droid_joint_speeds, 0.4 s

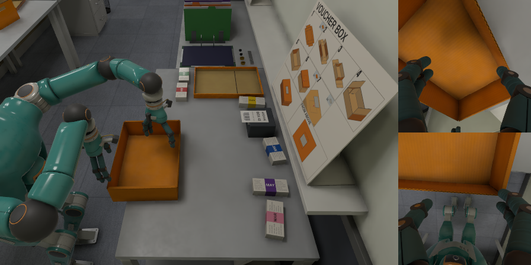R joints 134 51 -69 112 -75 96 -6, 434 -22 124, 10 3 -99, 15 -99 -1, 108, tips 0 -63 145, 12 62 147, -12 62 146. L joints 129 53 -70 74 -78 98 15, 608 103 124, 3 -11 -99, 79 -61 9, 108, tips 0 63 146, 12 -63 147, -12 -62 147. Torso joints 304. Base. Camera 772 -595 871, -1 70 -72, 100 1 -1

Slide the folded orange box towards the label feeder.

[0.10, -0.39, -0.18, 0.10, -0.14, -0.18, 0.89, 0.14, 0.000, 0.000, 0.000, 0.000, 0.000, 0.000, 0.000, 0.000, 0.000, -0.06, -0.19, -0.08, -0.36, -0.11, -0.19, 0.64, 0.14, 0.000, 0.000, 0.000, 0.000, 0.000, 0.000, 0.000, 0.000, 0.000, 0.001, 0.000, 0.000, 0.000]
